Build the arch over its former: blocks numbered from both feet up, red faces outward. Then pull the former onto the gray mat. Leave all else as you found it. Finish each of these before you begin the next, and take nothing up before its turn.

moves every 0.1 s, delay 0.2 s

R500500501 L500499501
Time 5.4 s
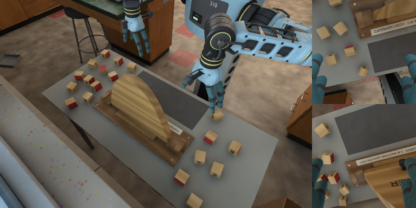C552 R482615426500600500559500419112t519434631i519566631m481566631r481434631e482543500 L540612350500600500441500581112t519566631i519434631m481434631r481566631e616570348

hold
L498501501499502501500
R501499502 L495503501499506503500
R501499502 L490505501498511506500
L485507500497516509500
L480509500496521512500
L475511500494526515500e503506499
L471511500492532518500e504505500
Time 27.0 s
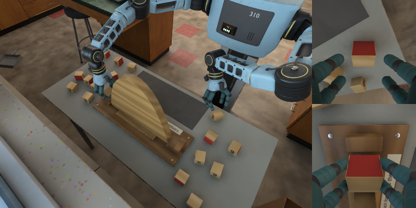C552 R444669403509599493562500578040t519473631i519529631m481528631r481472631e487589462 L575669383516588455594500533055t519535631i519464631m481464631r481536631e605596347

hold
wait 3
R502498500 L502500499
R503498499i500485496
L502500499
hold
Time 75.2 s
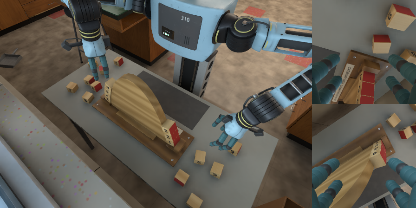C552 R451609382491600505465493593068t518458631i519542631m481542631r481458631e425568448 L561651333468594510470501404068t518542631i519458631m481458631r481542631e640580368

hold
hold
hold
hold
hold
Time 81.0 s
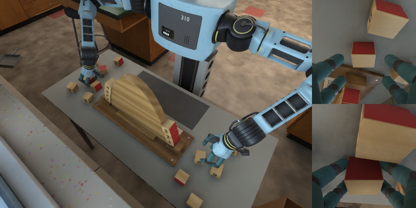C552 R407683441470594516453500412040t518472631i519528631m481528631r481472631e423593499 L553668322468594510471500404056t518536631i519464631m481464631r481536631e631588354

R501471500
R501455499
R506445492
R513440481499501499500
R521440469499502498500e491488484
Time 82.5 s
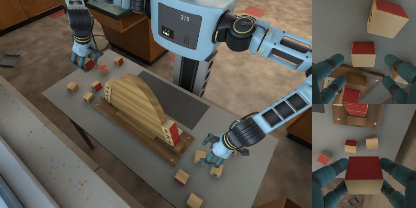C552 R430622405479597511448499415040t518472631i519528631m481528631r481472631e419575472 L552668322468594510471500404056t518536631i519464631m481464631r481536631e631588354

R545459450497502497500e522459448
R551468450497502497500e526467446
R556477450497502496500e529477444
R559486450497502496500e532485444
R561493450497502496500e535491445
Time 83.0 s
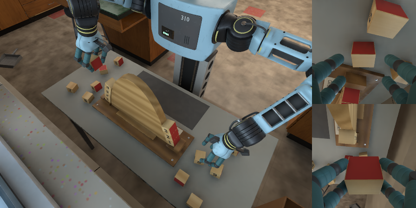C552 R449606384484598509445499416040t518472631i519528631m481528631r481472631e427561449 L553668322468594510471500404056t518536631i519464631m481464631r481536631e631588354

R562498451496502496500e539495447
R563500452496502496500
R563500452496502496500
R564501452496502496500
R564506454496502496500
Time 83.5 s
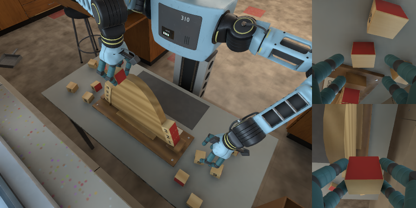C552 R475604362490599506443499418040t518472631i519528631m481528631r481472631e444558426 L553668322468594510471500404056t518536631i519464631m481464631r481536631e631588354

R565513458496502495500
R563525466496502495500
R559539477496503495500
R551552490496503496500
R542561501496502496500
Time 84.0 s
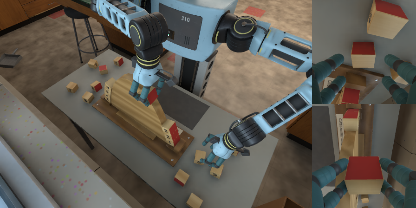C552 R501611345496600503440500420040t518472631i519528631m481528631r481472631e466564411 L553668322468594510471500404056t518536631i519464631m481464631r481536631e631588354

R531562508497501496500
R518559511497501497500
R508551511
R500539510
R497526508
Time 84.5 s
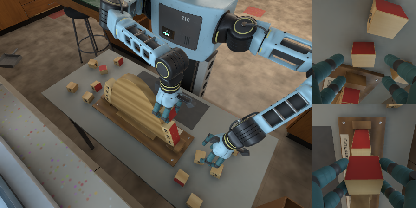C552 R514635346500600499438500422040t518472631i519528631m481528631r481472631e467574408 L553668322468594510471500404056t518536631i519464631m481464631r481536631e631588354

R497513505500500499500
hold
hold
hold
hold
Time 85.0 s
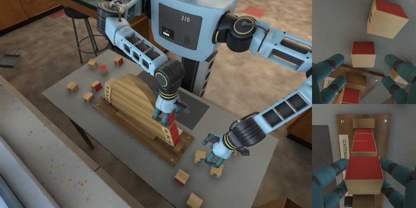C552 R513642348501600499438500422040t518472631i519528631m481528631r481472631e464577408 L553668322468594510471500404056t518536631i519464631m481464631r481536631e631588354

hold
hold
R499499502
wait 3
R500505503 L498504502
R500510503499500500500 L496510503
R500514503 L492519504
R500512501 L490524505
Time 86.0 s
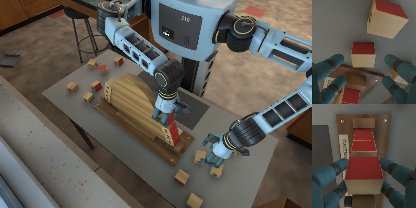C552 R513642348501600499438500422040t518472631i519528631m481528631r481472631e464577408 L553669322468594510471500404056t518536631i519464631m481464631r481536631e631588354

R500509501 L490527505
Rt500506499i500490498m500490498r500510498 L491525505
R501502502t500502499i500496499m500497499r500503499 L494521504
Rt500499500i500501500m500501500r500499500 L497516503t500494500i500506500m500506500r500494500
Rt500497500i500503500m500503500r500497500 L499510502t500488500i500512500m500512500r500488500
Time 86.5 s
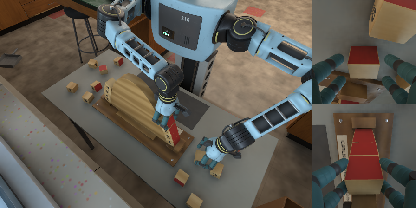C552 R513647348501600499438500422040t518472631i519528631m481528631r481472631e464579408 L549679323468594510471500404056t518536631i519464631m481464631r481536631e627592350

Rt500495500i500505500m500505500r500495500 L500505502t500488500i500512500m500512500r500488500
R500500501t500486500i500514500m500514500r500486500 L500502501t500488500i500512500m500512500r500488500
Rt500489500i500512500m500512500r500488500 Lt500499499i500503499m500503499r500498499
Ri500508500m500508500r500492500 Lt500496499i500509498m500508498r500493498
Lt500493498i500514496m500514496r500488497
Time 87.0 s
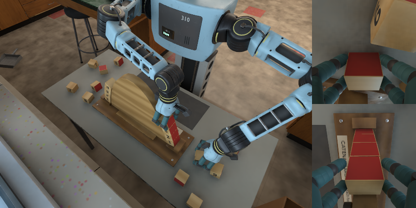C552 R513647348501600499438500422058t518463631i519537631m481537631r481464631e464579407 L548683324468594510471500404041t518528632i519471632m481471632r481528632e626594349

Lt500491498i500514496r500486497
L500500501
R500494502 L500494501
R499484502 L500484501
R498468502500502500500 L499469502
R497452504500505499500 L498453503
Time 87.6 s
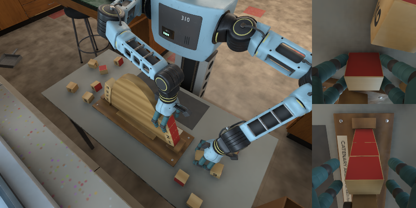C552 R513646348501600499438500422067t518458631i519542631m481542631r481459631e464579408 L548682324468594510471500404040t518528631i519472631m481472631r481528631e626593349

R494438506500512498500t500506500i500496500m500495500r500505500 L491442508498502498500
R490429508500522497500 L480436515496506494500
R481427512500532497500i500495500 L468435522494510490500
R470431518500539496500i500497500r500503500 L460436527492512488500
R457442526501543495500t500505500i500492499m500492499r500508499 L455438531492514486500e455508463
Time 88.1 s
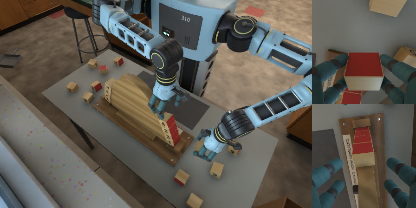C552 R510621350504600497422501437059t518464631i519539631m481538631r481463631e460567412 L543659328473596508466498406040t518528631i519472631m481472631r481528631e628590350

R445457534502545494500t500500501i500498500m500499500r500501500 L452439533492514485500e437505457
R436473539502544494500t500499500 L449442535492515485500
R431486542503542494500i500502500e447494555 L447446537493515485500
R429494543503540494500e451499558 L448458537494514486500
R429498544504539494500e456504561 L451476536495512487500e415486483
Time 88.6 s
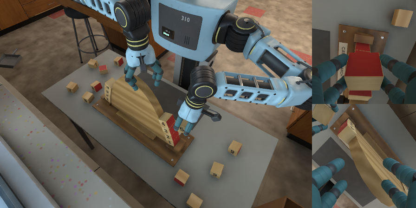C552 R488604363509599494401509494055t518464631i519535631m481535631r481465631e440559430 L524635340494600500447497415040t518528631i519472631m481472631r481528631e602591334

R429503544505539493500e462509562 L462496529496508490500e435488492
R429508544505540493500 L476511520e460494497
R431516542506540493500 L488515510499502498500
R435526540506541493500
R440538537507541493500 L500504502
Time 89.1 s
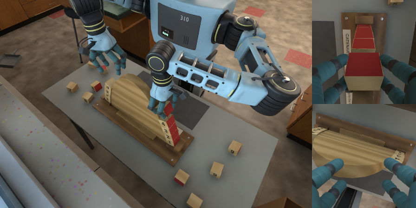C552 R458606380516598491415518549056t518464631i519536631m481536631r481465631e424563456 L509632351507600495438500422040t518528631i519472631m481472631r481528631e578588330

R445549534507541493500
R449557532508540493500 L501500501500500501500
R453562529508539493500e495525534
R456565527508537493500e497524528
R458565527508537493500e499522524
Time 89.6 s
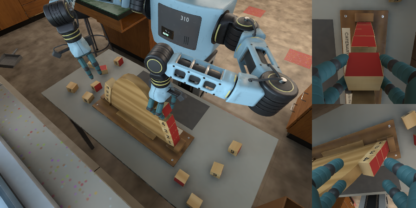C552 R435625394522597490459519589056t518464631i519536631m481536631r481465631e419575476 L509633351506600495438500422040t518528631i519472631m481472631r481528631e578588330

R458565526508537493500e500521520
R458565526508537493500
R459563526508535494500
R462559524508533494500
R468549521507528495500
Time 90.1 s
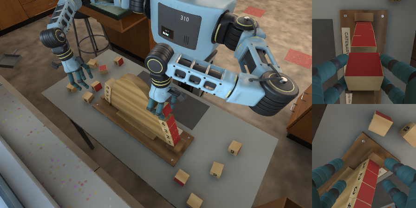C552 R417653405528595488512509599056t518464631i519536631m481536631r481464631e419583484 L509633351506600495438500422040t518528631i519472631m481472631r481528631e578588330

R476537516506521496500
R485524510504514498500
hold
R498504502
hold
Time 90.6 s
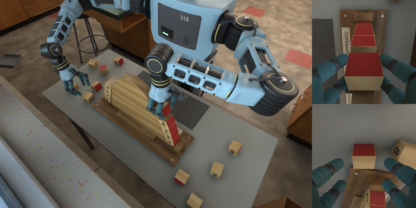C552 R407668411530595487540499591056t518464631i519536631m481536631r481464631e419588484 L509633351506600495438500422040t518528631i519472631m481472631r481528631e578588330

hold
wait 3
R502499499
R503499499 L502500500
R503499499
hold
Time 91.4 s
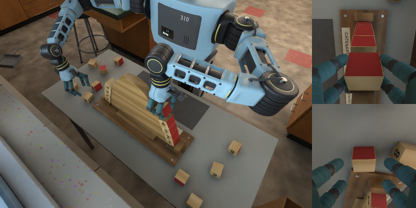C552 R407668411529595487541499591056t518464631i519536631m481536631r481464631e419588484 L509633351506600495438500422040t518528631i519472631m481472631r481528631e578588330

hold
hold
L501505501
L502510501500501500500
L502514500
L503512499
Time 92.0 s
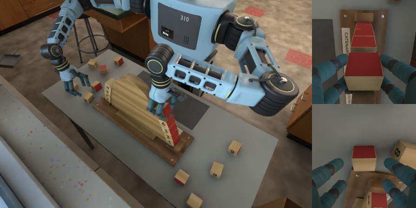C552 R407668410529595487541500591056t518464631i519536631m481536631r481464631e419588484 L509635351506600495437500422040t518528631i519472631m481472631r481528631e578589330

L503509499
L503505499500500500500t500494499i500510498m500510498r500490498
L502502500t500498499i500503499m500503499r500497499
Lt500501500i500499500m500499500r500501500
Lt500503500i500497500m500497500r500503500
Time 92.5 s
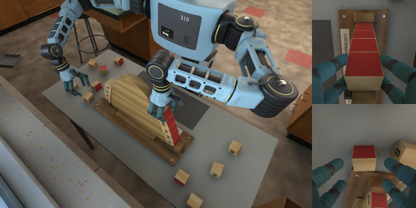C552 R407668410529595487541500591056t518464631i519536631m481536631r481464631e419588484 L510639351506600495437500422042t518529631i519471631m481471631r481529631e579590330

Lt500505500i500495500m500495500r500505500
Lt500514500i500486500m500486500r500514500
Lt500512500i500489500m500488500r500512500
Lt500508500m500492500r500508500
Lt500502500
hold
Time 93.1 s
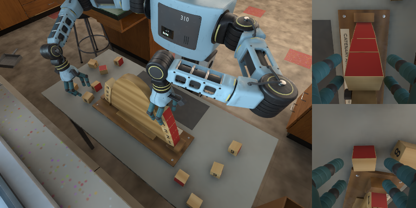C552 R407668410529595487541499591056t518464631i519536631m481536631r481464631e419588484 L510639351506600495437500422066t518541631i519460631m481460631r481541631e579590330

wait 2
L501490501
L500479500500501500500
L501463494501504499500
L503454485503509498500t500495500i500505500m500505500r500495500e503474500
L509454466506519498500e512467502
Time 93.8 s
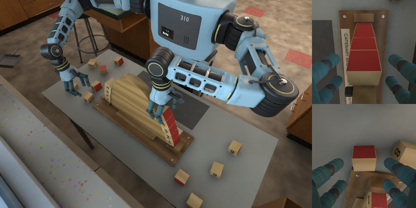C552 R407668410529595487541499591056t518464631i519536631m481536631r481464631e419588484 L510633350506600495436500423068t518542631i519458631m481459631r481542631e578588330

L515462449509529497500t500495500i500505500e518474502
L519480438511537497500t500497500i500505500m500504500r500496500e518489502
L520499436512541498500t500493499i500510499m500510499r500490499
L518524441513542499500t500498500i500503500m500503500r500497500
L516543448514543500500t500501500i500499500m500499500r500501500
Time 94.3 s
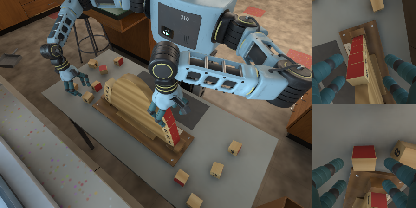C552 R407668410529595487541500591056t518464631i519536631m481536631r481464631e419588483 L514620331510599505411511456054t518535631i519465631m481465631r481535631e584580330

L514559455513541501500
L513567461513540502500
L512572464513539503500
L511572466513538504500
L510569469512535505500
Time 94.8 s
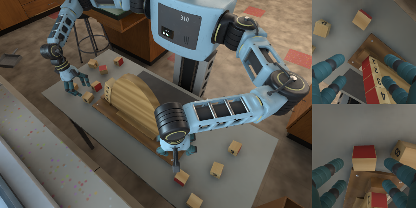C552 R407668410529595487541500591056t518464631i519536631m481536631r481464631e419588484 L520642312516597519402513516055t518536631i519465631m481465631r481535631e583590330

L509562472511531505500
L508549479508524504500
L506536485506518503500
L504521492
hold
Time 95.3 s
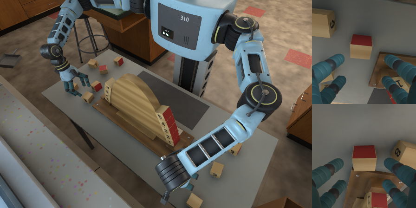C552 R407668410529595487541500591056t518464631i519536631m481536631r481464631e419588484 L523666300520594528417501555055t518536631i519465631m481464631r481536631e573599331

hold
hold
hold
L503508504
L505516507
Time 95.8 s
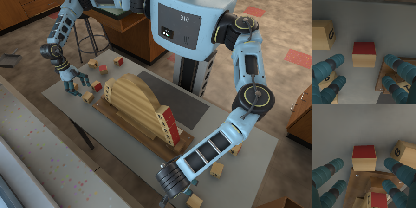C552 R407668410529595487541500591056t518464631i519536631m481536631r481464631e419588484 L524668299520594528419500559055t518536631i519465631m481464631r481536631e571600331

L508526511499501501500
L509531513
L508529511
L506524507t500494500i500506500m500506500r500494500
L503515503t500488500i500512500m500512500r500488500
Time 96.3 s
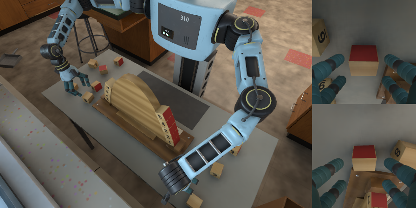C552 R407668410529595487541499591056t518464631i519536631m481536631r481464631e419588484 L526678303520594527420500559055t518536631i519465631m481464631r481536631e575604332

Lt500488500i500512500m500512500r500488500
L501503501t500488500i500512500m500512500r500488500
Lt500499499i500503499m500503499r500497499
Lt500496499i500509498m500509498r500492498
Lt500493498i500515496m500515496r500488496
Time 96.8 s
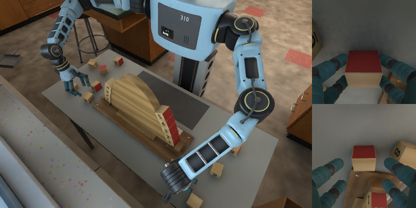C552 R407668411529595487541500591056t518464631i519536631m481536631r481464631e419588484 L526682304520594526420500560041t518528632i519471632m481471632r481528632e574606332

L501501500t500491498m500515496r500486496
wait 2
L501490500
L501478501
L500460502
L498446505501502501500
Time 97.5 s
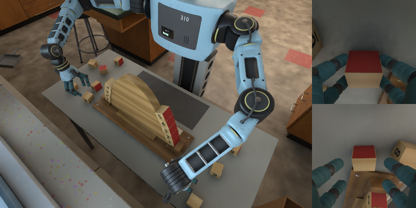C552 R407668410530595487541499591056t518464631i519536631m481536631r481464631e419588484 L526680304520594526420500559040t518528631i519472631m481472631r481528631e575605332

L491437513501507503500
L483433523501513505500e507474496
L476433532501518507500e504473497
L473433537502520508500
L471433540502522509500
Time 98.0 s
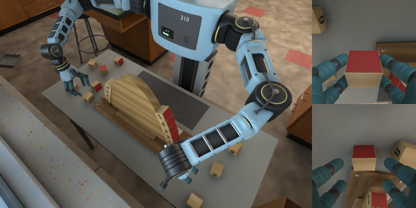C552 R407668410530595487541499591056t518464631i519536631m481536631r481464631e419588484 L521655310518595524427496569040t518528631i519472631m481472631r481528631e580595330

L470433541502522509500
L470433542501523509500e483475500
L469434542501523509500e480466502
L467436543500524509500e474461504
L464439545500524509500e470461507
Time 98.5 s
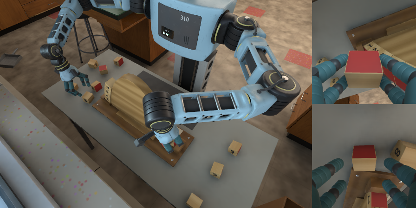C552 R407668410529595487541499591056t518464631i519536631m481536631r481464631e419588484 L509628326512597520454488588040t518528631i519472631m481472631r481528631e577584330

L459446548500525509500e464461511
L454455551500525509500e458468514
L449468554499525508500e450475518
L445478556499525508500
L442488556498524508500
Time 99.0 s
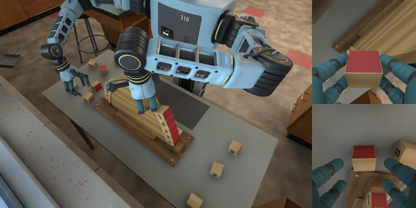C552 R407668410529595487541499591056t518464631i519536631m481536631r481464631e419588483 L491607345507599515489485598040t518528631i519472631m481472631r481528631e562569334

L440495557498524508500
L440499557498524508500
L441503558498524508500
L446511561497525509500
L454520562496526509500
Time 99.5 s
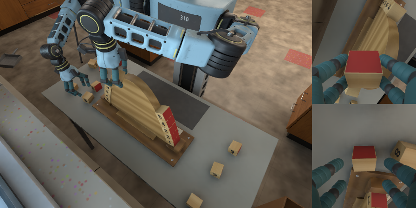C552 R407668410529595487541499591056t518464631i519536631m481536631r481464631e419588484 L465604369502599511525489596040t518528631i519472631m481472631r481528631e538567347

L470535560496526508500
L486547553496524507500
L500553540497519506500
L507553526498514505500
L510545513e502517492
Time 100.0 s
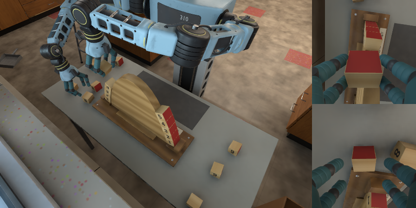C552 R407668411530595487541500591056t518464631i519536631m481536631r481464631e419588483 L453619391495600506557498582040t518528631i519472631m481472631r481528631e526572358

L508534504e503512493
L506520500
hold
hold
hold
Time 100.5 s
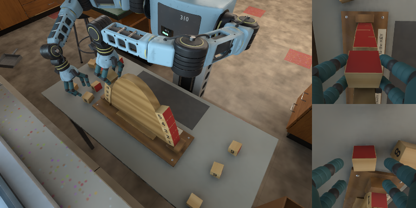C552 R407668410530595487541500591056t518464631i519536631m481536631r481464631e419588483 L455632394493600505562500578040t518528631i519472631m481472631r481528631e526577355

hold
R503504499 L502505501
R506510499 L503511501501501501500
R509519498 L502514501
R511524497499499500500 L501512500
R510526496 L501508501
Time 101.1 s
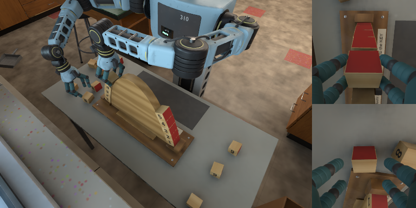C552 R408671410530595487541499591056t518464631i519536631m481536631r481464631e418589482 L455635394493600506563500578040t518528631i519472631m481472631r481528631e527578354

R509526497 L501505501t500494499i500511498m500511498r500490498
R507521498 Lt500498499i500504499m500504499r500497499
R505516499t500506500i500494500m500494500r500506500 Lt500501500i500499500m500499500r500501500
R502510500t500512500i500488500m500488500r500512500 Lt500503500i500497500m500497500r500503500
Rt500512500i500488500m500488500r500512500 Lt500505500i500495500m500495500r500505500
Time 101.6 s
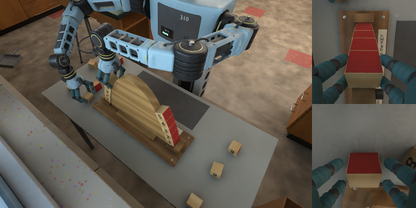C552 R411682409530595487540500592055t518465631i519535631m481535631r481465631e418592479 L455638394493600506563500578042t518529631i519471631m481471631r481529631e527580354

R501502501t500512500i500488500m500488500r500512500 Lt500514500i500486500m500486500r500514500
Rt500501500i500497499m500496499r500503499 Lt500512500i500488500m500488500r500512500
Rt500504499i500491498m500491498r500508498 Lt500508500i500492500m500492500r500508500
Rt500508497i500486496m500486496r500513496 Lt500502500
Rt500509497i500486496m500486496r500514496
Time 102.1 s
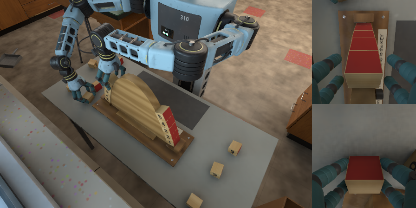C552 R411683409530595487540500592041t518472632i519529631m481529632r481472632e418593479 L455638394493600506563500578067t518542631i519459631m481459631r481541631e527580354

hold
R501494500 L501494500
R501485500 L502484500
R502469500 L504469498499497500500
R503454500e500483512 L507454495499493500500
R509442498502501502500e502480513 L510444491500483500500t500495500i500505500m500504500r500495500
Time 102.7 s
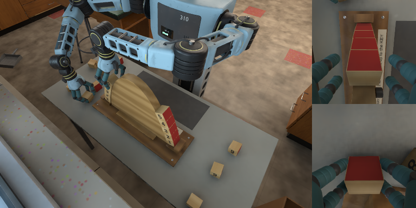C552 R411679409530595487540500592040t518472631i519528631m481528631r481472631e418592480 L455634394493600506562500578068t518542631i519458631m481459631r481541631e527578354

R519435494504503505500e502477510 L513440487501471499500
R529432490507505509500 L517445482501461499500t500495500m500504500r500495500
R537431487509507511500 L521454476501455499500t500498500
R542431486509507513500 L526465470501454499500t500494500i500508499m500508499r500492499
R545432485509508513500 L529475464501453500500t500498500i500503500m500502500r500497500
